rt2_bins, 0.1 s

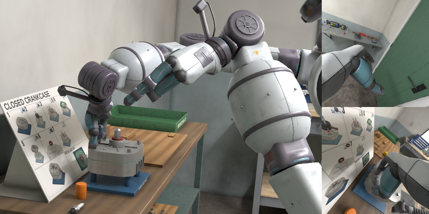R 780 132 980, -1 0 -100, 16 -99 0, 8, tips 24 38 133, 26 77 136, 9 55 82. L 532 590 1232, 79 4 -61, 9 -100 4, 68, tips 21 2 153, 21 -118 155, 9 -54 93. Base. Camera 272 1553 1380, 21 -96 -17, -97 -23 7

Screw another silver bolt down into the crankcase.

0 128 128 128 130 128 165 232 128 128 128 128 127 128 128 127 130 128 128 128 128 128 128 110 128 128 128 128 128 128 128 128 128 128 128 128
